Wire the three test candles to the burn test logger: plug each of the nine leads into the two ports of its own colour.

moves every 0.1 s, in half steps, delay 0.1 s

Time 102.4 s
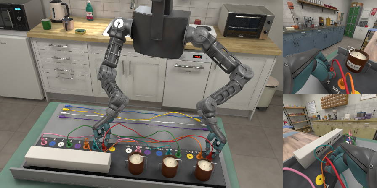C536 R463709432517578440404501473000t518536624i517558625m507545562r490543556e450688554 L585709423466582453419500558000t518463623i516442624m507455563r489457556e644665527

L493524511506500492500
L495524510506500492500
Lt497478491
hold
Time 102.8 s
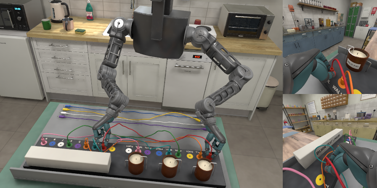C536 R463709432517578440404501473000t518536624i517558625m507545562r490543556e450688554 L585710423470583454419503558000t518463623i516442624m507455563r489457556e642666526

hold
R501508504t500522491i503477490 L497510505t498488496i502512496
R501502502502500499500t500520492i503479491e496492495 L498502501500500500500t501500500i500500501
R502498499500500500500t500519493i503480492 L497498499t501502500i500498500
R501496497t500518493i502481492 L497498499
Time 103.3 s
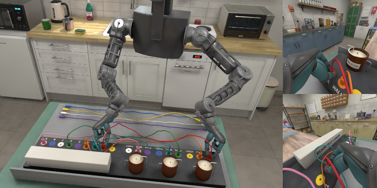C536 R463709432517579441404501473000t517536624i517559625m507545562r490543556e450687554 L585710423470584454419503558001t517464623i516441625m507455563r489457556e642666526

Rt499513496i497485494m500500503r500499502
R501498497t499502499i497495497m500498507r500498506
Rt500495501i498503500m500499507r500497507
Rt501494501i499505500r500498507
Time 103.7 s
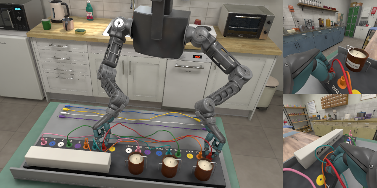C536 R463709432517579441404501473001t514536624i516559625m507544565r490542558e450687553 L584710423470584454419503558004t518466623i516439625m507455563r489457556e642666525

Rt501494501m500500502r500500505
Rt500497500m500500502
Rm500500502 Li500502500
Rt500501500m500500502
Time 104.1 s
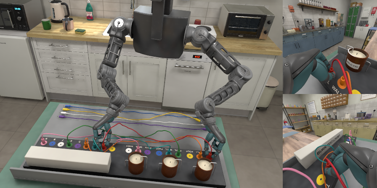C536 R463709432517579441404501473009t515530625i515564625m507543571r490540566e450687553 L584710423470584454419503558004t518466623i516439625m507455563r489457556e642666525

Rm500500502 Li500502499
R501496502t500501500m499500503 L499498503t500499500i500502499
R498476507i500499500 L502478506i500502499
R496452514t500499500i500501500 L505450511t500501500i500501499
R493424519506496506500 L509418514504504492500e520462498
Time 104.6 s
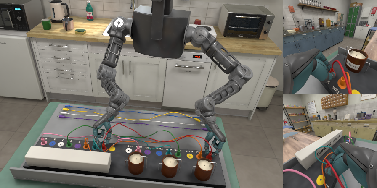C536 R463706433517579441404501473008t515531624i515564625m506543574r490540566e450687553 L585707424470583454419503558003t518465623i516439624m507455563r489457556e642665525

R495406523513490515500 L512400517509510482500t499503500i499499500m500500502r500501502e516454491
R496400520517486522500t500499500 L511396515513514475500t498503500i499497501m500501505r500501505e510454486
R495410518520484523500 L507408515514516472500t498503501i499497502m500501504
R496436514516486518500 L505434511512512477500i499497501m499501507r501501505
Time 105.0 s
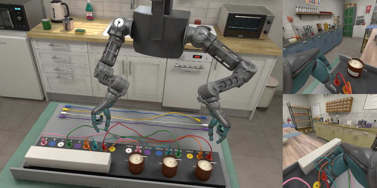C536 R462687437512585449406493466010t515529625i515565625m506543574r490540566e446682551 L587688427478589461424509564007t517468623i515438625m507456566r489458559e646657524

R499460509512490511500 L502460506508508485500t499502501m499500504r501501505
R499484504506496506500 L501484504504504492500m499499504r501501505
R501496502 Lm500500502
Lm500500502
